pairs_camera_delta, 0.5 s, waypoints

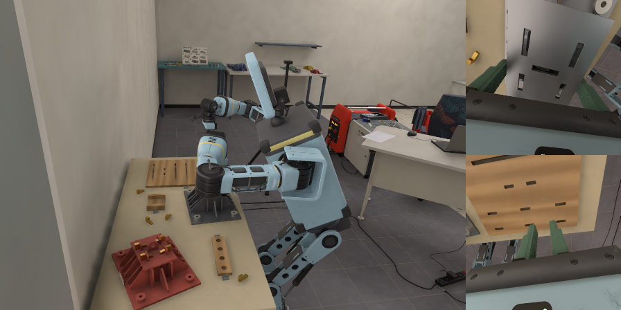R -138 -73 1822, -6 92 39, -25 -39 89, 22. L -94 122 1467, -12 92 38, 96 2 27, 110. Base. Camera 1677, 5 -92 -40

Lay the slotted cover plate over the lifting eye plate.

R: position x=+0 y=+0 z=+0 | L: position x=-3 y=+47 z=+16 rotation rx=+0.0 ry=-0.5 rz=-0.2 grip=-10 | base forward=+0 left=+0 turn_left=+0.0
